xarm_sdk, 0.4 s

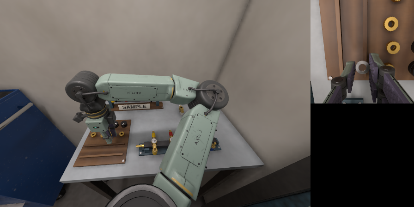R 532 85 75, 1 1 -100, 97 -23 0, 21. Base. Camera 237 -25 467, 73 -23 -64, -30 -95 0
arm.set_servo_cartesian([531.6, 84.6, 75.1, 179.8, -0.6, 76.4])
arm.set_gripper_position(146)
base.move(0.0, 0.0, 0.0)

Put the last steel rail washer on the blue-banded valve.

arm.set_servo_cartesian([502.5, -11.6, 93.3, 180.1, -0.2, 76.4])
arm.set_gripper_position(138)
base.move(-0.1, 0.1, 0.0)
